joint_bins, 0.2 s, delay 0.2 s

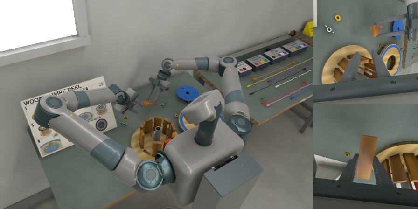R joints 98 41 -105 93 -57 63 -63, 621 -136 968, -13 49 -86, -97 -25 0, 41. L joints 118 35 -118 122 101 -31 92, 537 2 1055, 15 -60 -79, 13 -78 62, 35. Torso joints 698. Base. Camera -363 559 2115, 57 -43 -69, -54 -84 8

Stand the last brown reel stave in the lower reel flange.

125 131 132 134 131 123 128 59 128 128 128 128 128 128 129 69 128 128 128 128
